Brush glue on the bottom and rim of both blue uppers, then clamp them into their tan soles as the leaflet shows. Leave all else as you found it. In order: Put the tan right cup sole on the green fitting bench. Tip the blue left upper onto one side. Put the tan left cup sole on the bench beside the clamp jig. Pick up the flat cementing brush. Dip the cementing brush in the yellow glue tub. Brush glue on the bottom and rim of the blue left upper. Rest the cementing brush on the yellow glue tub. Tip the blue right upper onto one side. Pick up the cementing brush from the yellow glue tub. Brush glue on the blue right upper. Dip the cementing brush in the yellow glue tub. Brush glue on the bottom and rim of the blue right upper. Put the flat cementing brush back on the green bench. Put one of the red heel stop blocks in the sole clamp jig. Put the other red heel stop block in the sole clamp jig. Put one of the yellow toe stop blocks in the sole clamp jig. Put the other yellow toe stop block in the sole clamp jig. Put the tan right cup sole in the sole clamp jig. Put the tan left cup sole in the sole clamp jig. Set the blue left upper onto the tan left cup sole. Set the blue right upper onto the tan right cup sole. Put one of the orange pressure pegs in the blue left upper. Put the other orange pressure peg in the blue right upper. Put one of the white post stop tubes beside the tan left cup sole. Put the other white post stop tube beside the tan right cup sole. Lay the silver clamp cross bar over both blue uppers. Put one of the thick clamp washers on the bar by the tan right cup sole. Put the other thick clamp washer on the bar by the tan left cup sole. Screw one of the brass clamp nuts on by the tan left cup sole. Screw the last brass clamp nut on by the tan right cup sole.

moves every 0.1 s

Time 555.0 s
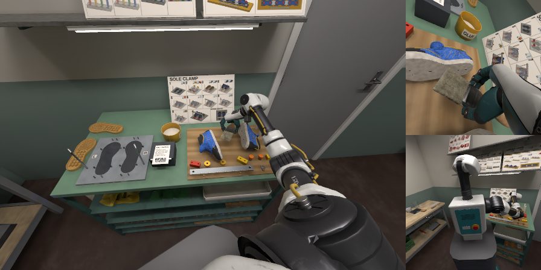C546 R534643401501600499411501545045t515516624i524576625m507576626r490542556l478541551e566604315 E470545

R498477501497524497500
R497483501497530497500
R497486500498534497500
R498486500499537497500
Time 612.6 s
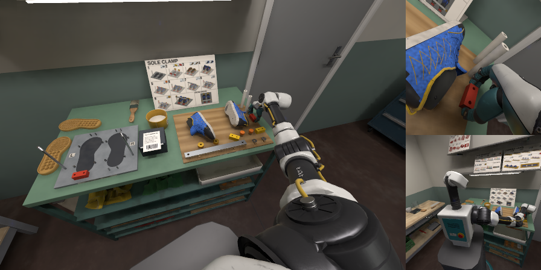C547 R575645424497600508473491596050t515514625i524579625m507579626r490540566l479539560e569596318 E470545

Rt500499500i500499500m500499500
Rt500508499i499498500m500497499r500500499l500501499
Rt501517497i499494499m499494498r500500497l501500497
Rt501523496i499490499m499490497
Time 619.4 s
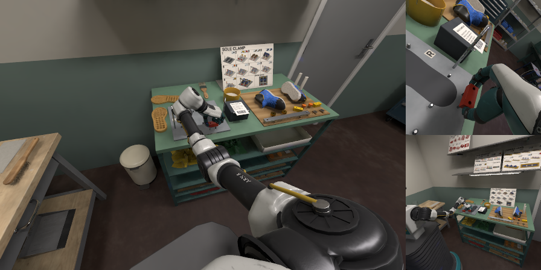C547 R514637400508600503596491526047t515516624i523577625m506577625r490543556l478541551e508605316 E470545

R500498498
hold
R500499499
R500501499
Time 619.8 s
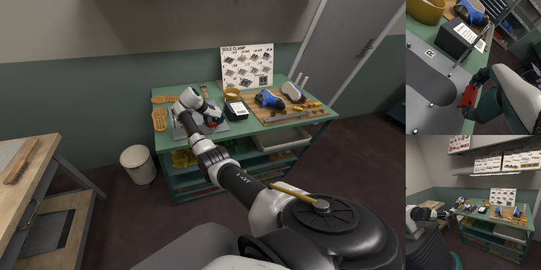C547 R514637400508600503596491526047t515516624i523577625m506577625r490543556l478541551e508605316 E470545

R500503499501499500500
R500504499502499500500
R500503499502499500500
R499503499
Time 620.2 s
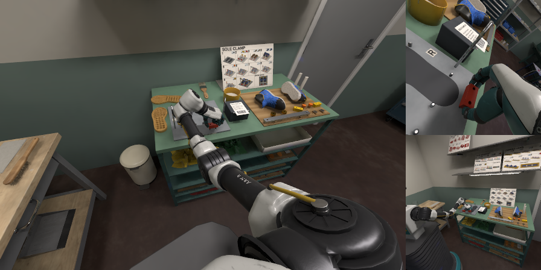C547 R514639400508600505596491527047t515516624i523577625m506577625r490543556l478541551e509607315 E470545

R499503499
R499504499
R500504499
R500503499
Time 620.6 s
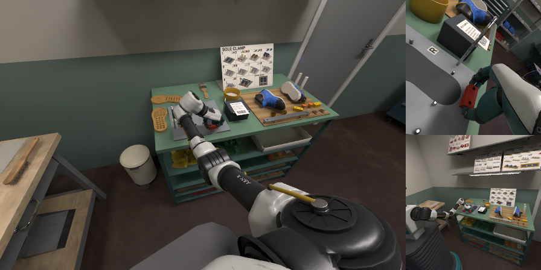C547 R514642400508600505596491527047t515516624i523577625m506577625r490543556l478541551e509607314 E470545

R500503499501500500500
R500503498
R500503498
R500503499
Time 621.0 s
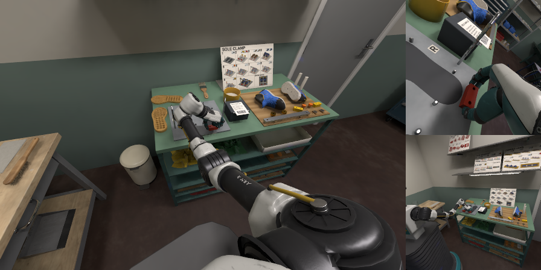C547 R514644400508599506596491527047t515516624i523577625m506577625r490543556l478541551e509608314 E470545

R500502499
hold
R500500498
hold
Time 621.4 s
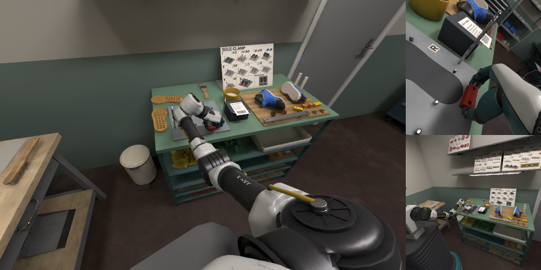C547 R514644400508600506596491527047t515516624i523577625m506577625r490543556l478541551e509608314 E470545

hold
Rt501512498i500494499m500495499
Rt499500500i500499500m500499500
Rt500498500i500502500m500502500
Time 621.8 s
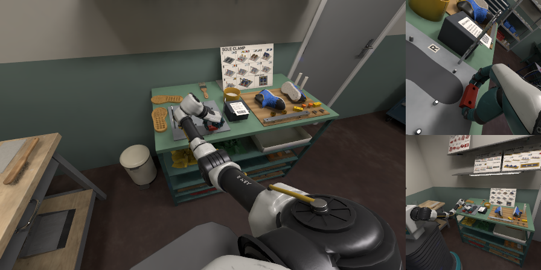C547 R514644400508600506596491527049t515514624i524578625m506578625r490543556l478541551e509608314 E470545

Rt500496500i500504500m500504500
Rt500492500i500508500m500508500r500499502l500499501
Rr500497503l501498505
R499497499t500496500i500504500m500504500r500498506l500499504
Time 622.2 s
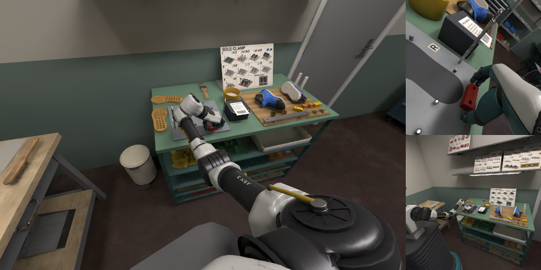C547 R514645400508600506596491527064t514507624i524586625m507586625r490541558l478540553e509608314 E470545

Rr500499504l500499503
R500490499500499500500l500499504
R502477498r500501504l501499504
R508470497497494502500l501500504
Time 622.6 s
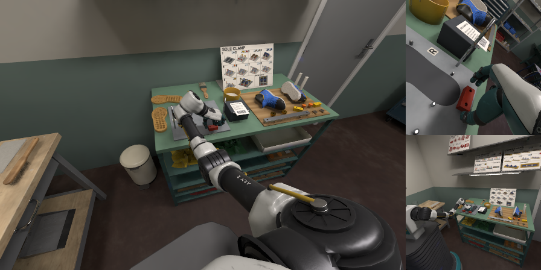C547 R515639400508600505595491528064t515507624i524586625m507586625r490541563l479539558e509607314 E470545

R516474495493486504500t500501500r500500502
R526480493490478506500r500500502
R532482491489471507500r500499501
R534482490489467506500
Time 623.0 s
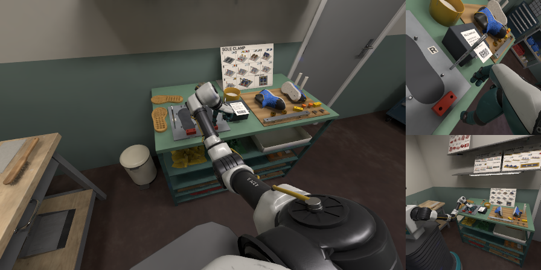C547 R525632397499600492580505559064t515507624i524586625m507586625r490540566l479539560e521612314 E470545

R535483490490465505500
R534484492491464505500
R533486495492463504500
R531487499493463504500
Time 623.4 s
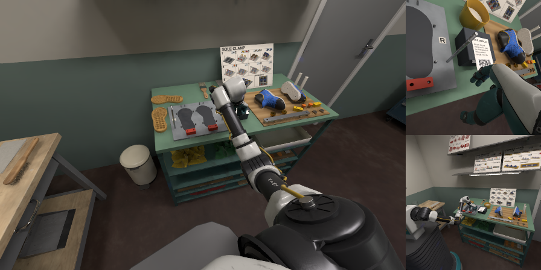C547 R539626394501598479539518590063t515508624i524586625m507586625r490540566l479539560e545613314 E470545

R530488503494463504500
R530489507495463505500
R531491509497463506500
R532492509499464507500
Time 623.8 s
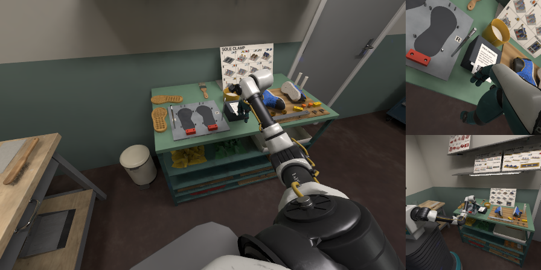C547 R552623397507597475486526596063t515508624i524586625m506586625r490540566l479539560e567603314 E470545

R532495508502464508500
R532498505505465509500
R532499502508466509500
R530498501510470509500
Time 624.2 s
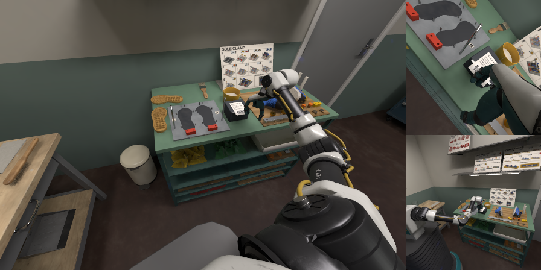C547 R565622400507599486439515578063t515508624i524586625m506586625r490540566l479539560e584589312 E470545

R526497500511476508500
R520497499510482506500
R514497498508487504500
R508497498505491503500
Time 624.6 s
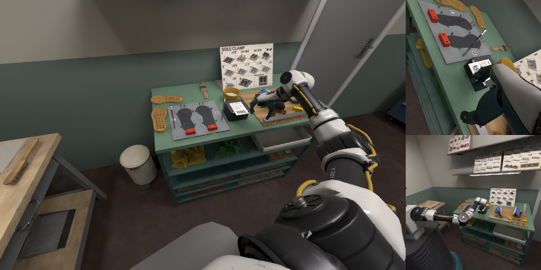C547 R572622401501600499421501561063t515508624i524586625m506586625r490540566l479539560e592581309 E470545

hold
hold
hold
hold
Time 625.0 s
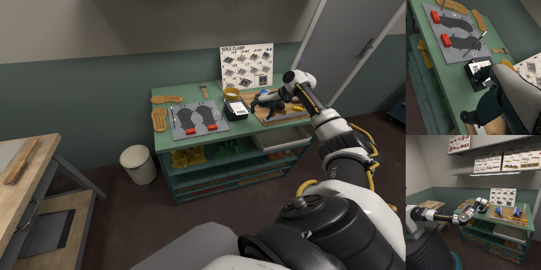C547 R573622401500600500419500559063t515508624i524586625m506586625r490540566l479539560e592580308 E470545

B500497500
B500493500
R501499499 B500487500
B499481500
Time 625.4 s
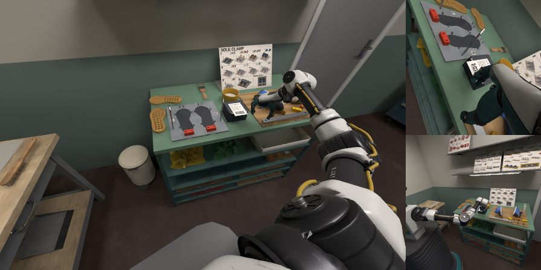C547 R574622401500600500420500559063t515508624i524586625m506586625r490540566l479539560e592580309 E470545

B499476500
B500472500
B500468500
B499464500
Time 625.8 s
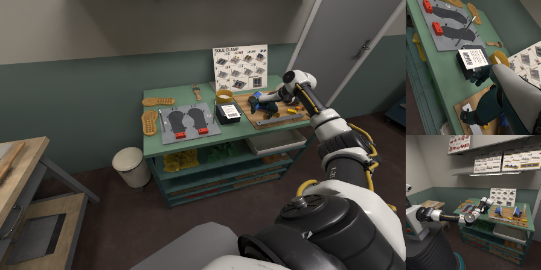C547 R573622401500600500420500559063t515508624i524586625m506586625r490540566l479539560e591580308 E470545

B499460500
B499457500
B499455500
B499454500
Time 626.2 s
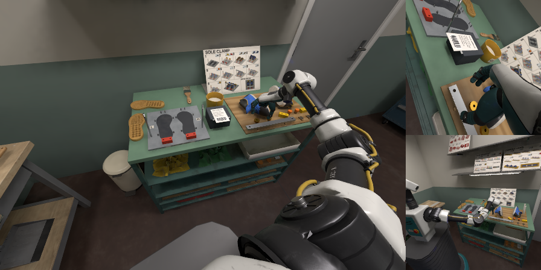C547 R573622401500600500420500559063t515508624i524586625m506586625r490540566l479539560e590580307 E470545

B499452500
B499453500
B499453500
B499453500
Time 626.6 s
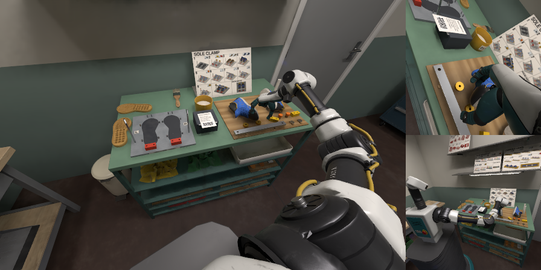C547 R573622401500600500420500559063t515508624i524586625m506586625r490540566l479539560e590580307 E470545

B499454500
B499456500
B499459500
B499461500
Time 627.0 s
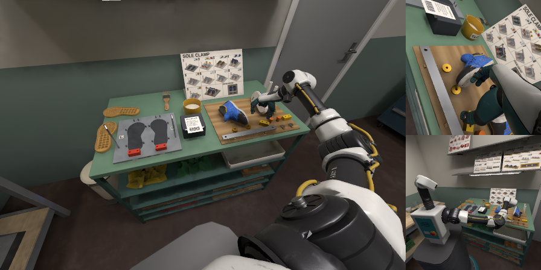C547 R573622400500600500420500559063t515508624i524586625m506586625r490540566l479539560e590580307 E470545

B499465500
B499470500
B499474499
B499479499
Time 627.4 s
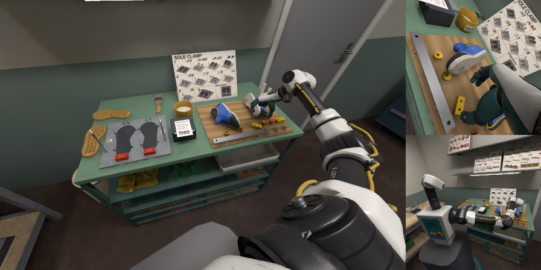C547 R572622400500600500420500559063t515508624i524586625m506586625r490540566l479539560e591580308 E470545

B500484500
R499498498 B500489501
B500494500
hold
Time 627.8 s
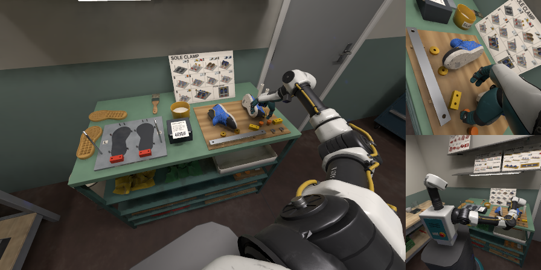C547 R572622400500600500420500559063t515508624i524586625m506586625r490540566l479539560e591580308 E470545

hold
hold
hold
hold
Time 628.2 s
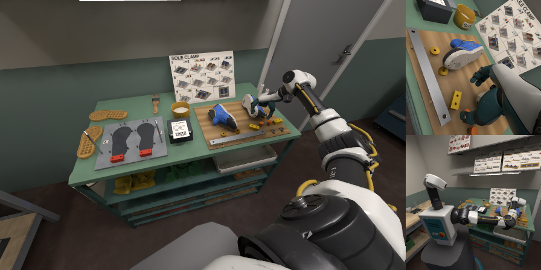C547 R573622401500600500420500559063t515508624i524586625m506586625r490540566l479539560e592580309 E470545

R500501500500497500500t500499500
R499504500500493500500
R497507501500489500500
R497508501500488500500
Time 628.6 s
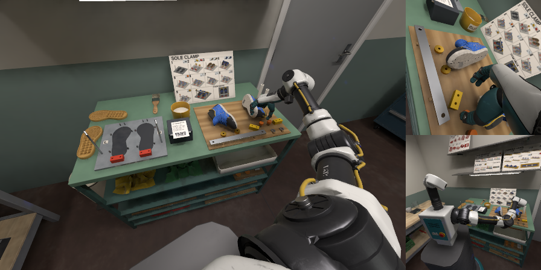C547 R573624402500600500413500550064t515507624i524586625m506586625r490540566l479539560e587583312 E470545

R497507501500489500500
R498504500500492499500
R498501499500495499500
hold
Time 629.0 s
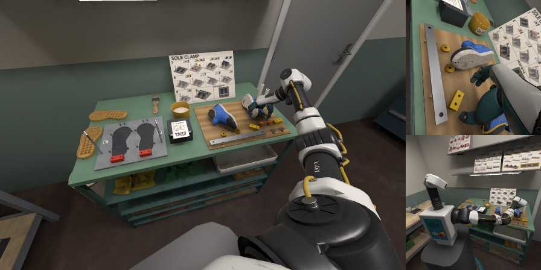C547 R572627402500600500409500541064t515507624i524586625m506586625r490540566l479539560e580585317 E470545

hold
hold
hold
R499511498
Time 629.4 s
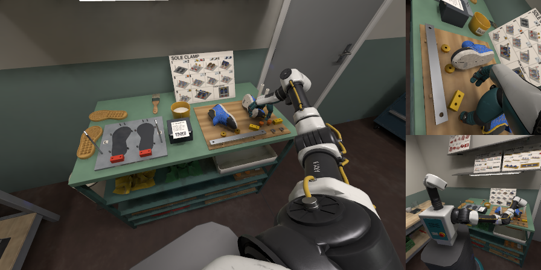C547 R572627402500600500409500541064t515507624i524586625m506586625r490540566l479539560e580585317 E470545

R499525498
R498533497
R498530498
R498527498
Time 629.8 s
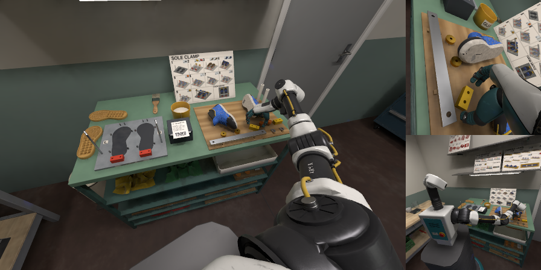C547 R572641402500600500409500541064t515507624i524586625m506586625r490540566l479539560e577588318 E470545

R499522498
R499512497
R499503497
Rt501500500
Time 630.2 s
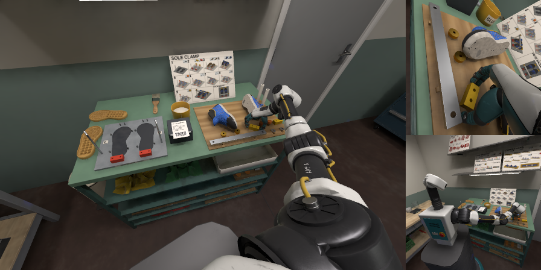C547 R572646402500600500409500541064t514507624i524586625m506586625r490540566l479539560e574590319 E470545

hold
hold
hold
hold
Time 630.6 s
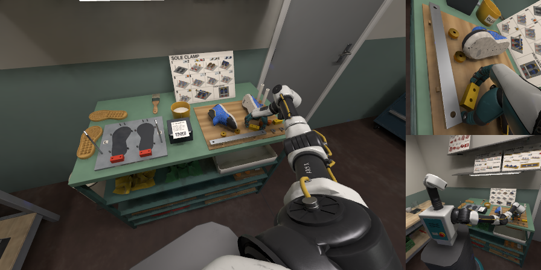C547 R572646402500600500409500541064t515507624i524586625m506586625r490540566l479539560e574590319 E470545

R500497497
hold
hold
hold
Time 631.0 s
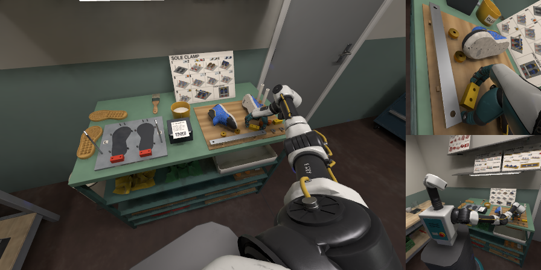C547 R572646402500600500409500541064t515507624i524586625m506586625r490540566l479539560e574590319 E470545

Rt500505500i500495500m500495500
hold
Rt500505500i500495500m500495500
Rt500505500i500495500m500495500
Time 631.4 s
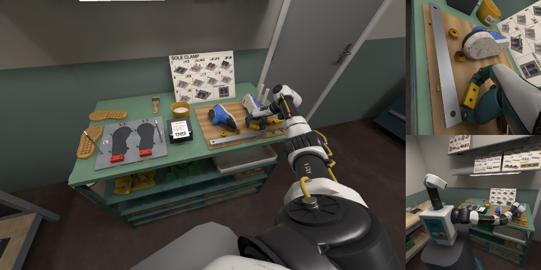C547 R572646402500600500409500541054t515512624i524581625m506581625r490540566l479539560e574590319 E470545

Rt500504500i500495500m500495500
Rt500504500i500495500m500495500
Rt500501500i500499500m500499500
Rt500509499i500497500m500497499r500500499l500500499
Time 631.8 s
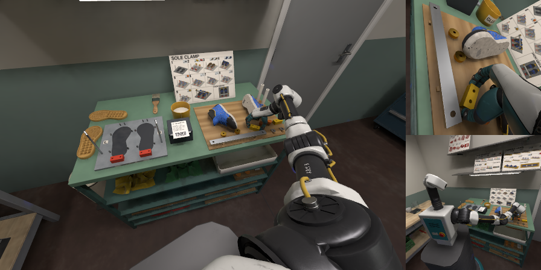C547 R572646402500600500409500541050t515513624i524578625m506578625r490540566l479539560e574590319 E470545

Rt501518497i499493499m500493498r500500497l500500497
Rt502523496i499490498m499490497l501500497
Rr500500497
Rt502522496i499488498m500488497r500500497l501501497
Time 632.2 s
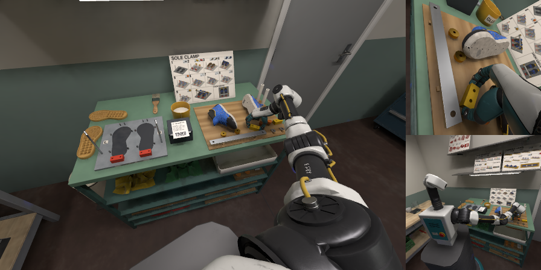C547 R572646402500600500409500541047t515515624i523577625m506577625r490540562l479539557e574590319 E470545

hold
Rr500500497
Rm499489498r500500497l500500498
R499495497
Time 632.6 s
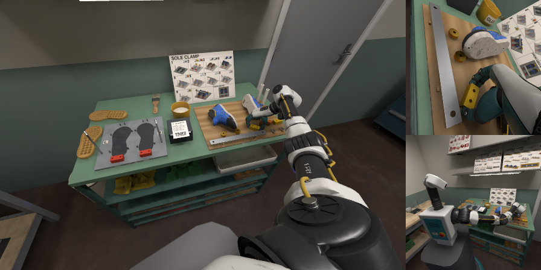C547 R572646402500600500409500541047t515515624i524577625m506577625r491540559l479540554e574590319 E470545

R497484498t501523496r500501498l500500498
R493473499500502500500
R475468502499507498500
R457469506498513496500m500489497r499501499l500501499
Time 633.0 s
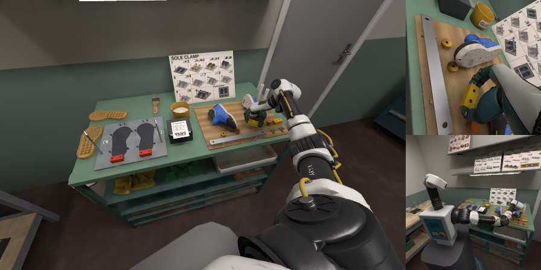C547 R565636403502600499412503547047t515515624i523577625m506577625r491541557l479540552e577590316 E470545

R449464509500517497500
R451458508503520498500
R450462499503518500500r500501499l500501499
R448473490502515503500
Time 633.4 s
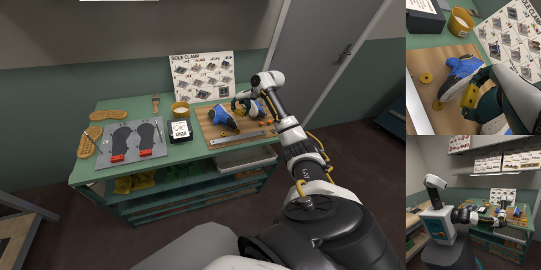C547 R544621405504600500427503568047t515515624i523577625m506577625r490542556l478542551e574595315 E470545

R455484486500511504500
R467491487499507504500
R483496491
R493498496
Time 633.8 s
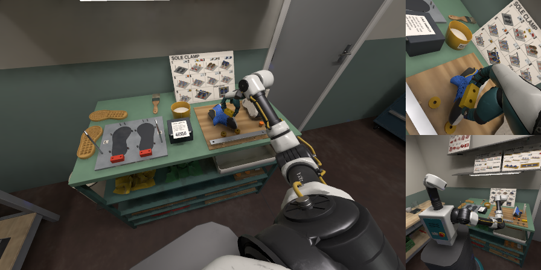C547 R533619401500600500433500574047t515515624i523577625m506577625r490542556l478542551e571600314 E470545

hold
R500498499
hold
hold
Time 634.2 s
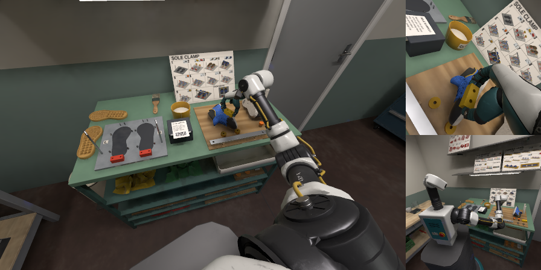C547 R533619401500600499433500574047t515515624i523577625m506577625r490542556l478542551e571600314 E470545

hold
R500498499
hold
hold
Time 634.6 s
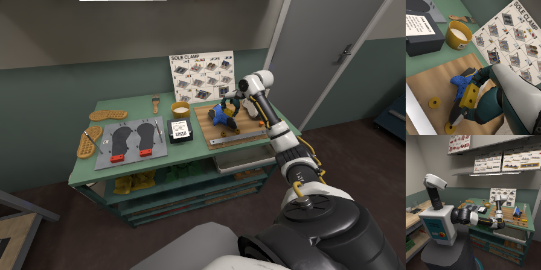C547 R533619401500600499433500574047t515515624i523577625m506577625r490542556l478542551e571600314 E470545

R499498499
hold
hold
B502502502
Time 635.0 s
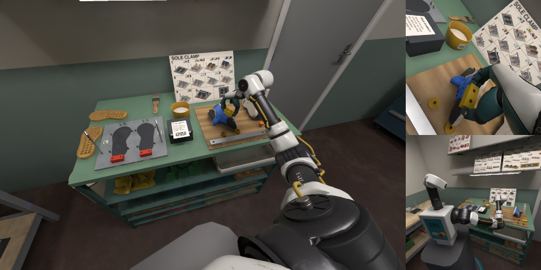C547 R533619402500600500433500574047t515515624i523577625m506577625r490542556l478542551e570600314 E470545

B508507507
B517514513
B526522520
R494500502500500499500 B532529526
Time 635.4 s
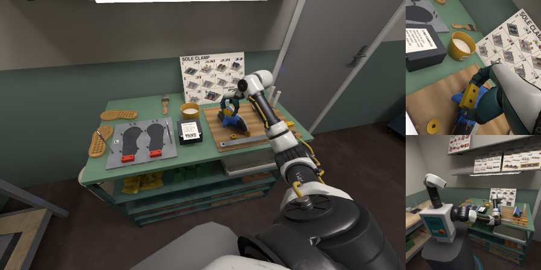C547 R531618402499600500433500574047t515515624i523577625m506577625r490542556l478542551e571601313 E470545

B538534531
B542538534
B544540535
B544540536
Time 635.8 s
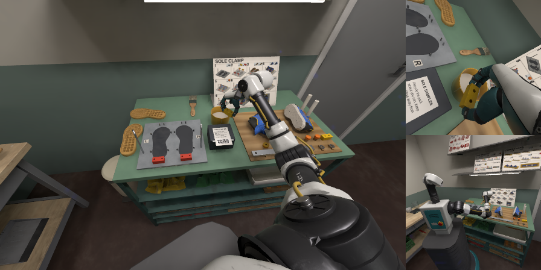C547 R532619401500600500433500574047t515515624i523577625m506577625r490542556l478542551e574601312 E470545

B542538535
B539535532
B534531528
B527525522
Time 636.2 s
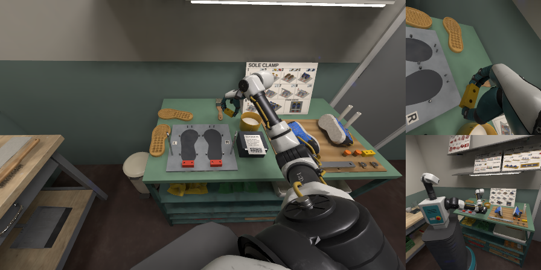C547 R534619401500600500433500574047t515515624i523577625m506577625r490542556l478542551e575600312 E470545

B520518516
B511509509
hold
hold
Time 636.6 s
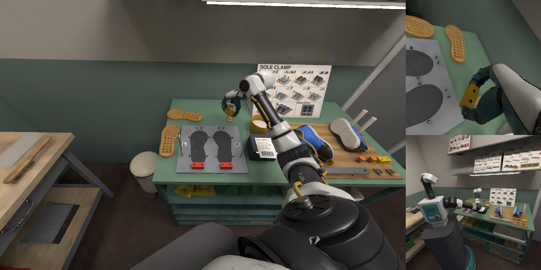C547 R534619401500600500433500574047t515515624i523577625m506577625r490542556l478542551e573600313 E470545

hold
hold
hold
hold
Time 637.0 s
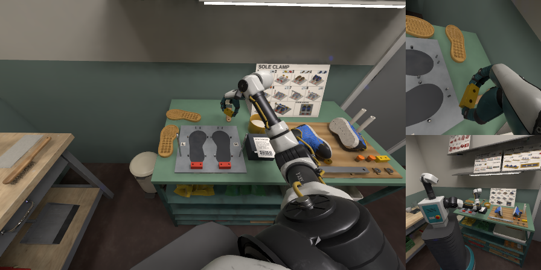C547 R533619402500600500433500574047t515515624i523577625m506577625r490542556l478542551e570601314 E470545

hold
hold
R492500499500494500500
R481503500499488500500
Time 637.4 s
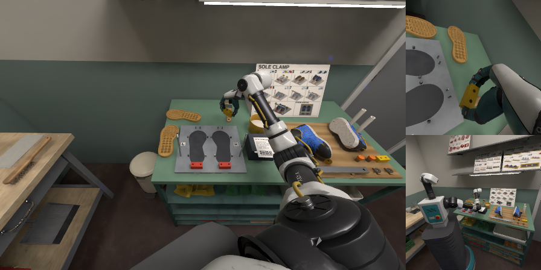C547 R530619402500600500429500570047t515515624i523577625m506577625r490542556l478542551e569601315 E470545

R469504500498480500500
R461503500497474500500
R453507499498468501500
R448514497500465503500
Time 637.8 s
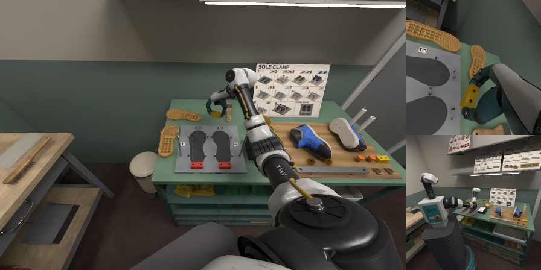C547 R514623402500600496407501537047t515515624i523577625m506577625r490542556l478542551e551600322 E470545

R446523495502467503500
R448529496503472501500
R461528496503480499500
R476522497503488498500
